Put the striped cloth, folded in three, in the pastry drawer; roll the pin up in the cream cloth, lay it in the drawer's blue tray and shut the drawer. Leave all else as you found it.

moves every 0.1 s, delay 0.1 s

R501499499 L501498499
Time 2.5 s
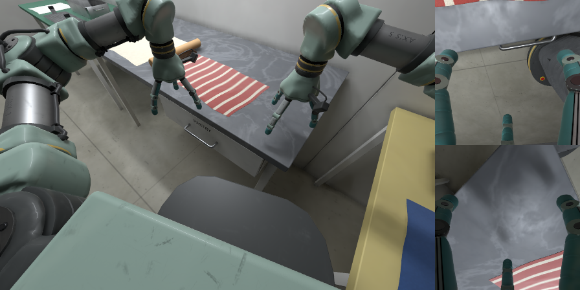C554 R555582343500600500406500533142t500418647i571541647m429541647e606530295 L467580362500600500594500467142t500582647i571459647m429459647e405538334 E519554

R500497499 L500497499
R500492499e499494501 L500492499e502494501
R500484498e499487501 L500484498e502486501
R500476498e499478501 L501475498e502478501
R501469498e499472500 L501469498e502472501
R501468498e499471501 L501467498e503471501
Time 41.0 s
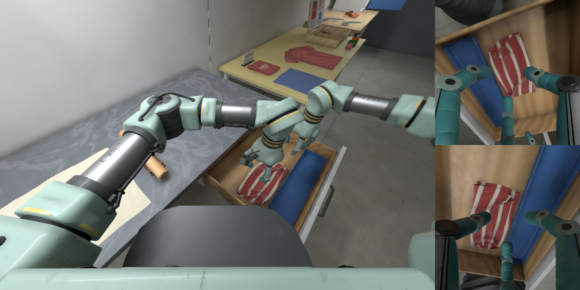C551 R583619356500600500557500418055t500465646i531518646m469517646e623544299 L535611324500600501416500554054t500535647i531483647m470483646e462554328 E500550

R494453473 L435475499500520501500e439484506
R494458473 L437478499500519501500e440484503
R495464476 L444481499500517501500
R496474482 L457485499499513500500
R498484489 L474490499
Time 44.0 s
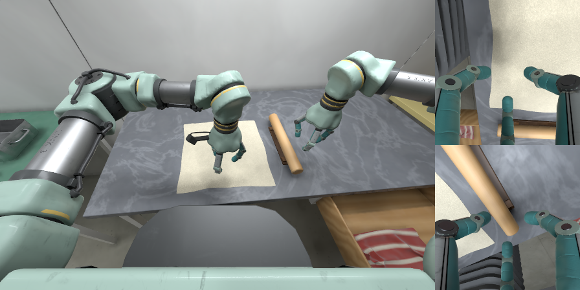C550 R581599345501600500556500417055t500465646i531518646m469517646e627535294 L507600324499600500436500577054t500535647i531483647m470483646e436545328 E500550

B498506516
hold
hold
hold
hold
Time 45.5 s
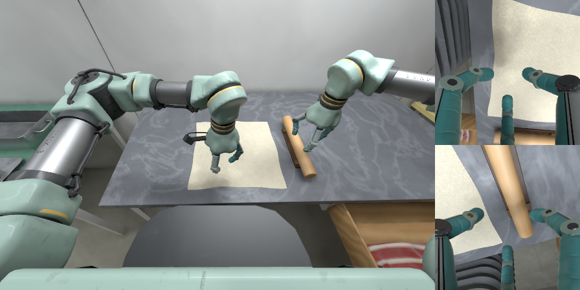C550 R582599347500600500569500428088t500447647i545526647m455526647e627534293 L503600323499600500439499579046t500532646i526485646m473484646e433545328 E500550

R505499509500475500500m497502500 L473498490500509500500t500500501i501499500m499500500
R505499509501476500500 L471498489500510500500
R504499509501476500500 L470498489500511500500t500505502
R504499509501476500500 L470498488500511500500m497498501
R504499509500475500500 L470498488500511500500
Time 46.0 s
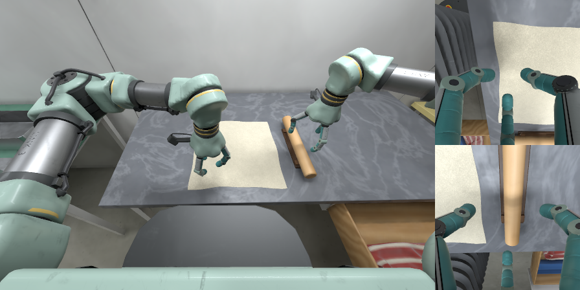C550 R584599350500600500588500452100t500442647i550529646m450529647e627533294 L494600320499600500449499586044t500530647i525485646m474485646e424544326 E500550

R505500508500475500500 L470498488500510500500
R505501508500475500500 L470498488500510500500
R504502507500476500500 L470498489499510500500
R504504508500477500500 L470498489499510500500
R505510511500484500500 L472498490499510500500
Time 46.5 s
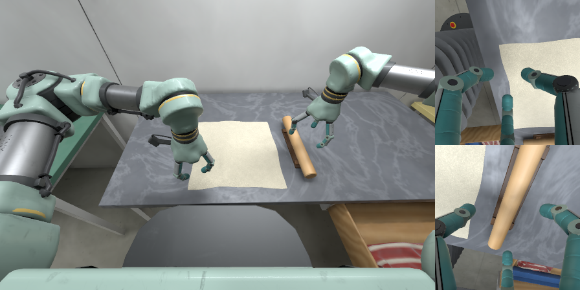C550 R587600355500600500599500489100t500442647i550529646m450529647e625533296 L481599315500600500464500593046t500531647i527485646m473484646e410543321 E500550

R508517514 L475498490500509500500
R509525517 L479498492500508500500
R509529516 L483499493500506500500
R506523511 L489499495
hold
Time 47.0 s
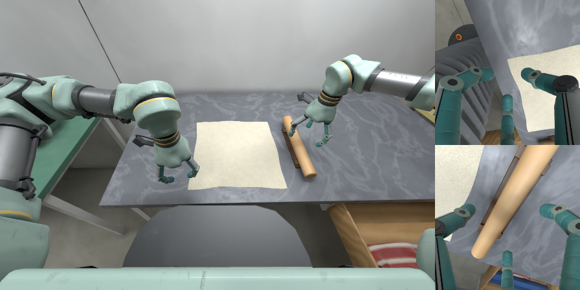C550 R590608360500600499600500499100t500442647i550529646m450529647e623536299 L473599312500600500474500597046t500531647i527485646m473484646e403542318 E500550

R501503501
hold
hold
hold
R499507499t500510500i492495500m507496500
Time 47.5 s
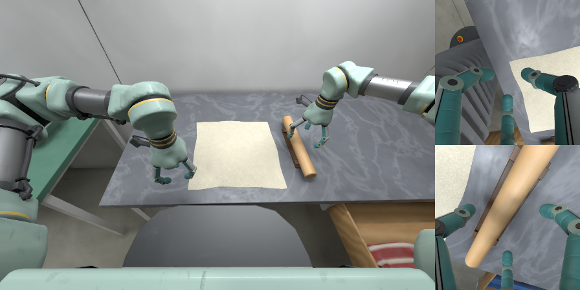C550 R591611362500600500600500499100t500442647i550529646m450529647e623538300 L471599312500600500475500597046t500531647i527485646m473484646e402542317 E500550

R499516498501500499500t500514500i489494500m511494500
R499523498i489494500m511494500 L499499499
R499524498t500507500i490494500m510494500
R500522498t500511500i490494500m510494500
R500519499t500511500i490494500m510494500
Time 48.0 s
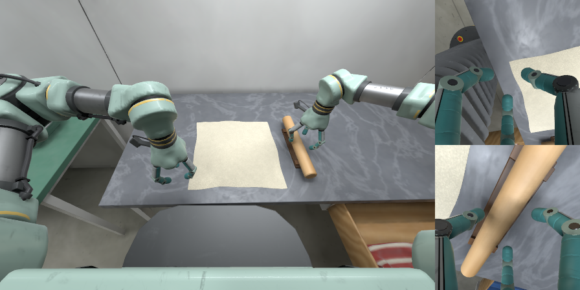C550 R591619362500600500600500499071t500456647i537522646m462522647e622543300 L471599312500600500475500597046t500531647i527485646m473484646e402542317 E500550

R500513499t500512500i490494500m510494500
R499506499t500498500i490494500m511494500
Ri490493500m510493500
Rt500512496i491493496m510493496
Rt500524493i482488490m518488490
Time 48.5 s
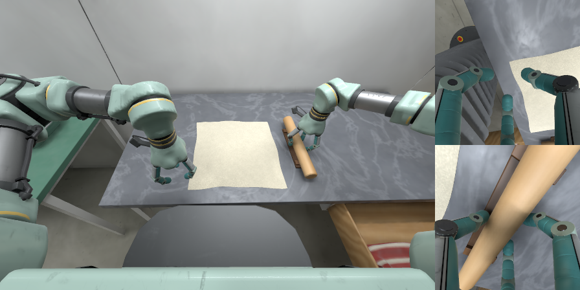C550 R591623362500600500600500499050t500461647i525516647m475516647e622545301 L471599312500600500475500597046t500531647i527485646m473484646e402542317 E500550

Rt500531489i476484484m524484484
Ri479484486
Rt500531488i485483490m515483490
Rt500530488i490485492m510484492
Ri494485494m507485494
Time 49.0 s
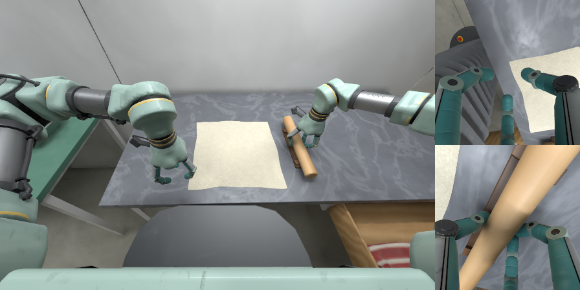C551 R591623361501600500600499499029t500465647i508514640m492515640e622545301 L471599312500600500475500597046t500531647i527485646m473484646e402542317 E500550

hold
Ri494484494m507483493
hold
hold
Ri494482493m506482493
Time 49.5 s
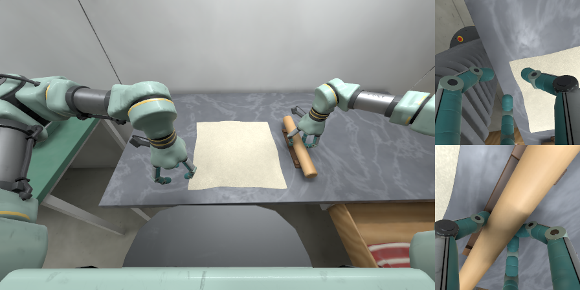C551 R591623361501600500600499499029t500464647i508514640m492514640e622545301 L471599312500600500475500597046t500531647i527485646m473484646e402542317 E500550

hold
R500496498
hold
hold
Rt500531488i495481494m505481494
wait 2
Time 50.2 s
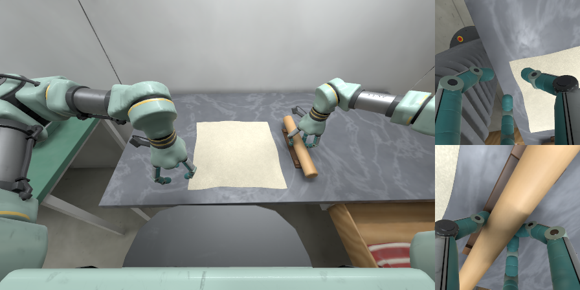C551 R591623361501600500600499499029t500464647i508514641m492514641e622544301 L471599312500600500475500597046t500531647i527485646m473484646e402542317 E500550

hold
R499485499
R498472499 L500500499
R494462498i496481493m504481493
R489462497500503500500 L501501499
R481469495500510500500
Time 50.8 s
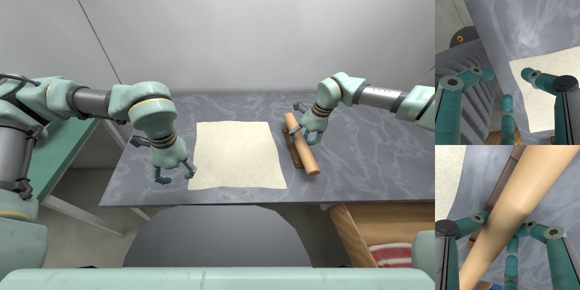C551 R590616361501600501600499499029t500464647i508514641m492514641e623540300 L471599312499600500475500597046t500531647i527485646m473484646e402542317 E500550

R474479494500517500500 L501501500
R467488493500522500500i497481493m503481493 L501501500
R463494492500525500500 L501502500
R460497492500525501500
R459499491500526501500t500532487i498481494m502481494 L501501499
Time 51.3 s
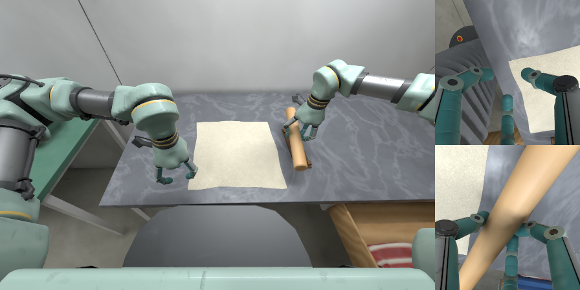C551 R579609359501600501597499474029t500464647i508513641m492513641e619538303 L472600312499600500475500597046t500531647i527485646m473484646e403543317 E500550

R459499491500526501500 L501501499
R459499491500526500500 L501502500
R459499491500526500500 L501502500
R459499491500525500500 L501502500
R459499491500525501500i499481495m501480495 L502502499
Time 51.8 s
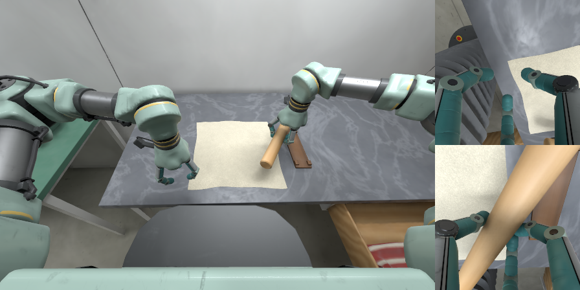C551 R563610356500600500581500442029t500464647i508513641m492513641e613540309 L473601313500600500475500597046t500531647i527485646m473484646e404543318 E500550

R460499491500525501500 L502502499
R460499491500526501500 L502502500
R459499491500526500500 L502502500501500499500
R459499491500526500500 L502502500
R459499491500526500500i500480495m500480494 L502502499
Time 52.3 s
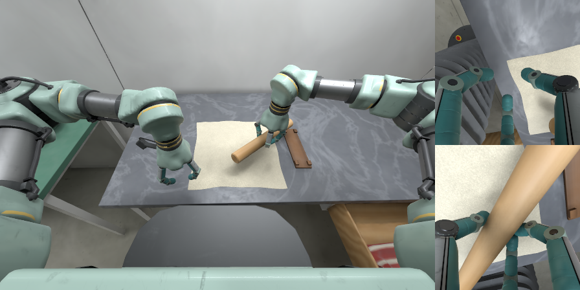C551 R547611353500600500555500417029t500464647i508513641m491513641e604543315 L474602313500600500475500597046t500531647i527485646m473484646e404544318 E500550

R460499491500526500500 L502502499
R460499491500526500500 L502502499
R461499491500526500500 L502502500
R462500491500525501500 L502501500
R466504492500524501500 L502501500
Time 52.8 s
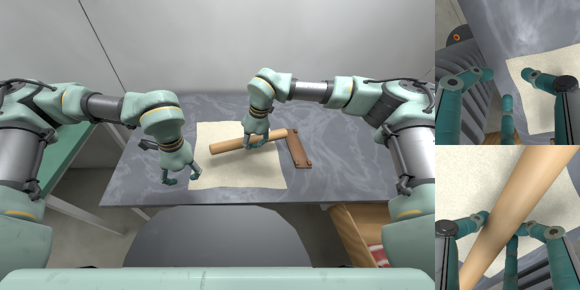C551 R532611350500600500526500403029t500463647i509513641m492513641e596545320 L475603313500600500475500597046t500531647i527485646m473484646e405545319 E500550

R471509493501521501500i501480495m499480495 L502501499
R479519493500514500500 L502501499
R486528493 L502501499
R493528494500503500500 L502501500
R497523495i502479495m498479495
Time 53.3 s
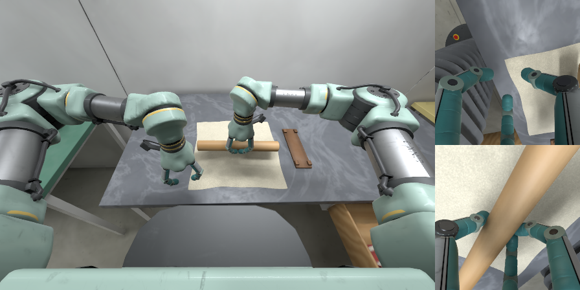C551 R521618347500600500500500400029t500463647i509513641m491513641e587553324 L476605314500600500475500597046t500531647i527485646m473484646e406546319 E500550

R499516497 L502500499
R500511498 L502500499
R500507498
hold
hold
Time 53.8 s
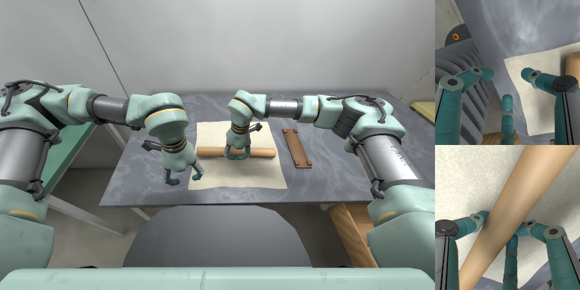C551 R520625347500600500499500400029t500463647i509513641m491513641e586557324 L476605314500600500475500597046t500531647i527485646m473484646e407546319 E500550

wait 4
R501498499 L501499498
hold
R501499499
hold
R501498499
hold
hold
R500499499t500518494i501490498m499490498
Rt500501500i499500500m501500500
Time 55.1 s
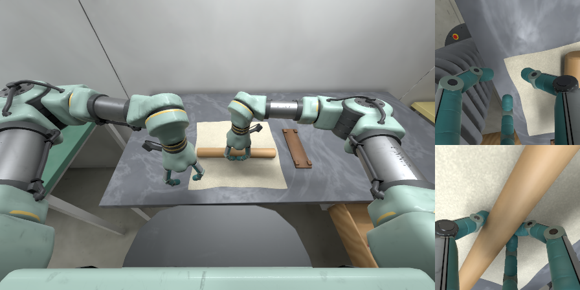C551 R521625347500600500499500400029t500463647i509513641m491513641e587557324 L476605314500600500475500597046t500531647i527485646m473484646e407546320 E500550

Rt500499500i501501500m499501500
Rt500498500i503501500m497501500
Rt500497499i504501500m496501500
Rt500494500i515505503m485505503
Rt500493499i523509504m477509504
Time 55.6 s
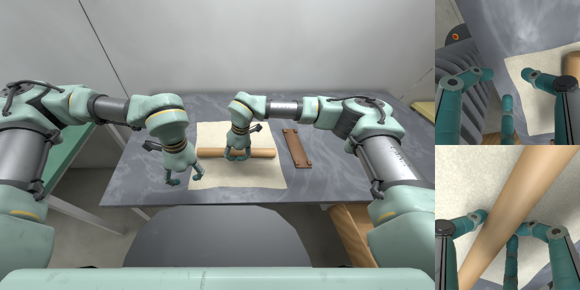C550 R521625347500600500499500400040t500457647i514516642m486516642e587557324 L476605314500600500475500597046t500531647i527485646m473484646e407546320 E500550

Rt500497499i520505504m481505504
Rt500503500i512502503m488502503
Rt500506500
Rt500505500i502499501m497499501
Rt500503500
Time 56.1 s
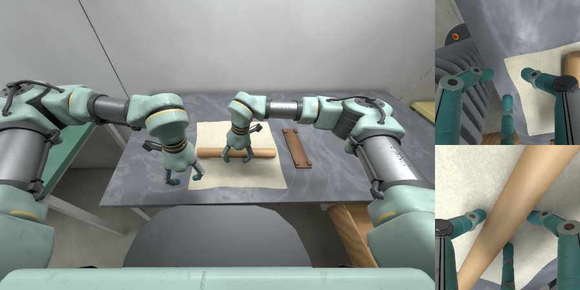C550 R521625347500600500499500400064t500459647i534520646m466520647e587557324 L476605314500600500475500597046t500531647i527485646m473484646e407546320 E500550

hold
Ri501500500
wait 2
R500492499 L501500499
R500480499 L502503500
R505468495500501500500 L503506501
R514460489500502500500 L503509501
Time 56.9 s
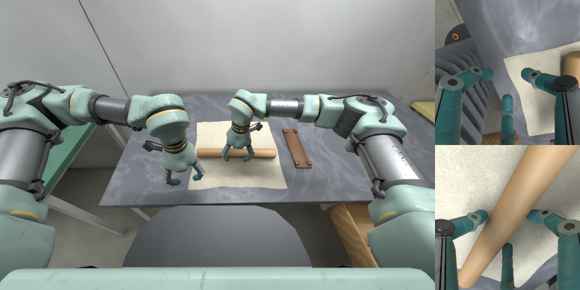C551 R521621347500600500499500400064t500460647i535520646m466520647e587554324 L477606314500600500475500597046t500531647i527485646m473484646e407547320 E500550

R527465480500505499500 L504511501
R540476472500507499500 L505513502
R549487465500510500500 L506514503
R554494462500511500500 L506516504
R555496461500511500500 L506517504
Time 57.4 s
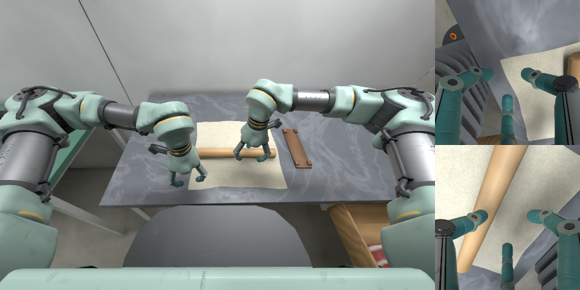C550 R536612336500600501489501401064t500460647i535520646m466520647e603549316 L479612315500600500475500597046t500531647i527485646m473484646e409551321 E500550

R555497461499511499500 L506517504
R552501461499510499500 L505515503500500500500
R550507462499510500500 L505513502
R540516468500508500500 L504511502
R525525477 L503510502
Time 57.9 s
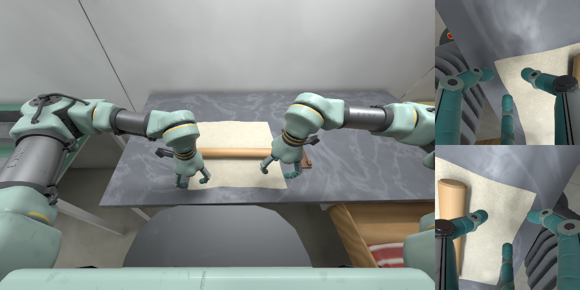C550 R557614322500600500475500403064t500460647i535520646m466520647e623551300 L481618317500600500475500597046t500531647i527485646m473484646e411555321 E500550

R511525487 L502507501
R502518494 L500504501
L499501500500500500500
hold
hold
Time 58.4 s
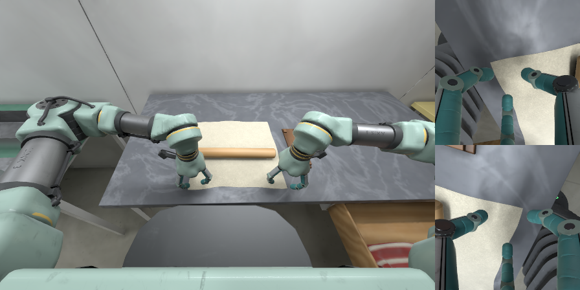C550 R559620319500600500473500404064t500460647i535520646m466520647e626555297 L481620318500600500475500597046t500531647i527485646m473484646e412557322 E500550

hold
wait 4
R498505499t500505500i496498500m505497500 L499505499
R498511499e497503503 L499512500
R498514499499500500500t500505500i496498500e497505503 L498515500
R499513500t500505500i496498500m504498500 L498513500
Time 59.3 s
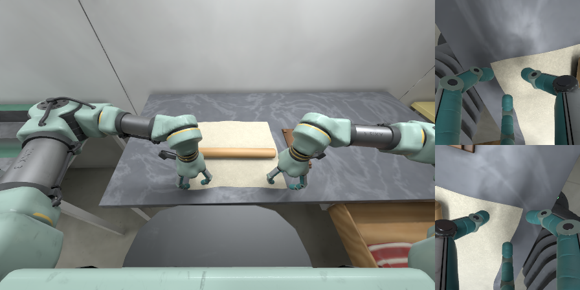C550 R559623319500600500473500404056t500464647i532518646m470517647e625556297 L481623318500600500475500597046t500531647i527485646m473484646e412558321 E500550

R499509500t500504500i496498500 L498510499
R499507499t500503499m504498499 L499507499
R499505499t500507498i491495498m510494497 L499506498
R499505498t500502500i499499500m502499500 L500505499
Rt500499501m498501501
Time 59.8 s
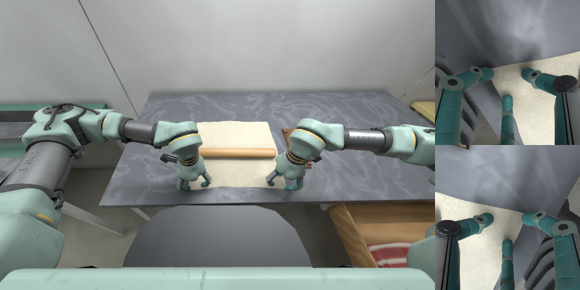C550 R559627319500600499473499404039t500472645i525514646m477513645e625558297 L481627318500600500475500597046t500531647i527485646m473484646e411561321 E500550

hold
Rt500497501m496503501
Rt500496501i503502501m496503501 Li500500501m500500501
Rm495503501
Ri504502502m495503502 Lt500501500
R499502500t500503501i498499501m502499501 L500503499t500495500i496502500m504503500
R498501501i497499501 L501503500
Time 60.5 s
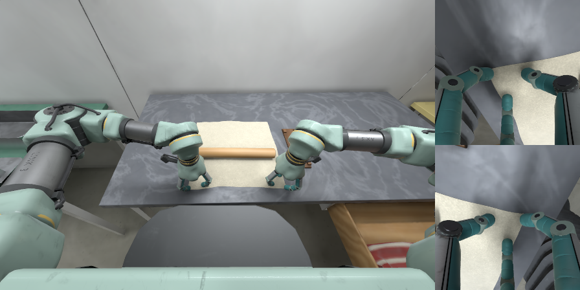C550 R559627319500600500473500404041t500471646i525514646m475514646e625558298 L481627319500600500475500597044t500530647i526485646m474485646e412561321 E500550

R496501502t500504501i497498501m503498501 L502503502i496502500
R495502503t500505500i496498500m504498500 L503503502t500495500i496502500m503502500
R495501503t500505500i496498500m504498500 L504503503t500496500m503502500
R495501503t500505500i496498500m504497500 L505503503t500496501i497502501m503502501
R495501503t500504500i496498500m503497500 L505503503t500496501i497502501m503502501
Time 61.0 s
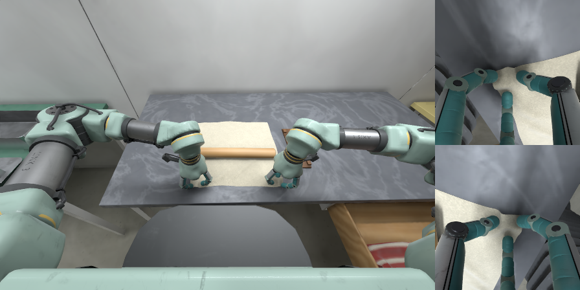C550 R557627320500600500473500404027t500479646i519511646m481512646e624558299 L483627320500600500475500597030t500522646i520488646m480488646e413561322 E500550

R495501503t500504500i496498500m503497500 L504503502t500496501i497502501m502502501
R495501503t500504500i496498500m503498500 L504503502t500496500i496502500m503503500
R495501502t500504501i497498501m503498501 L504503503t500496500i496502500m503503500
R495501502t500503501i497498501m503498501 L504503503t500496500i496502500m503503500
R495501503t500504501i497498501m503498501 L504503503t500497501m502502501
